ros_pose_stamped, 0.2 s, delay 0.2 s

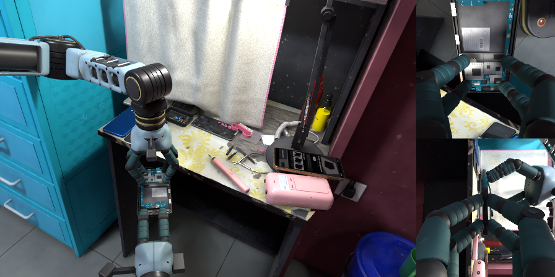R 433 25 46, 16 99 -1, 0 1 100, 0, tips 19 -8 130, 19 7 130, -19 7 130, -19 -8 131. L 451 130 62, 2 -7 -100, -99 17 -3, 36, tips 19 25 131, 19 -26 131, -19 -26 131, -19 26 131. Camera 371 -366 560, 30 73 -61, 95 -31 10
right_pose: {position: {x: 0.4326, y: 0.0250, z: 0.0462}, orientation: {x: 0.057, y: 0.708, z: 0.701, w: 0.058}}
right_gripper: {position: 0.0000}
right_thumb: {thumb_x: 0.0186, thumb_y: -0.0085, thumb_z: 0.1298}
right_index: {index_x: 0.0186, index_y: 0.0071, index_z: 0.1303}
right_middle: {middle_x: -0.0186, middle_y: 0.0072, middle_z: 0.1304}
right_ring: {ring_x: -0.0186, ring_y: -0.0084, ring_z: 0.1306}
left_pose: {position: {x: 0.4511, y: 0.1305, z: 0.0618}, orientation: {x: 0.645, y: -0.763, z: 0.032, w: 0.017}}
left_gripper: {position: 0.0356}
left_thumb: {thumb_x: 0.0186, thumb_y: 0.0254, thumb_z: 0.1311}
left_index: {index_x: 0.0186, index_y: -0.0264, index_z: 0.1314}
left_middle: {middle_x: -0.0186, middle_y: -0.0263, middle_z: 0.1313}
left_ring: {ring_x: -0.0186, ring_y: 0.0256, ring_z: 0.1312}

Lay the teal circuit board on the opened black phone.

right_pose: {position: {x: 0.4327, y: 0.0250, z: 0.0463}, orientation: {x: 0.057, y: 0.708, z: 0.702, w: 0.058}}
right_thumb: {thumb_x: 0.0186, thumb_y: 0.0126, thumb_z: 0.1178}
right_index: {index_x: 0.0186, index_y: -0.0272, index_z: 0.1038}
right_middle: {middle_x: -0.0186, middle_y: -0.0270, middle_z: 0.1041}
right_ring: {ring_x: -0.0186, ring_y: 0.0273, ring_z: 0.1038}
left_pose: {position: {x: 0.4510, y: 0.1297, z: 0.0604}, orientation: {x: 0.645, y: -0.763, z: 0.032, w: 0.018}}
left_gripper: {position: 0.0341}
left_thumb: {thumb_x: 0.0186, thumb_y: 0.0274, thumb_z: 0.1310}
left_index: {index_x: 0.0186, index_y: -0.0274, index_z: 0.1314}
left_middle: {middle_x: -0.0186, middle_y: -0.0273, middle_z: 0.1313}
left_ring: {ring_x: -0.0186, ring_y: 0.0276, ring_z: 0.1312}
